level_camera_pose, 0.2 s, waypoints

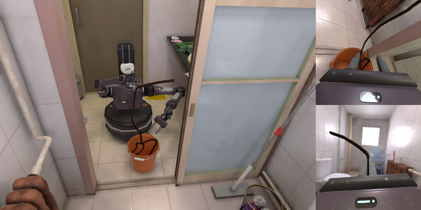R -113 643 1107, 23 -32 -92, -97 -16 -18, 4. L 15 1120 1266, -57 43 -70, -73 -65 20, 50. Camera 1556, 2 56 83, 100 -4 0
R472661527523468408403484482004 L504780566443543430427435520050

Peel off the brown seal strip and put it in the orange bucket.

R472661527523468408403484482000 L500781567448551432427432505050
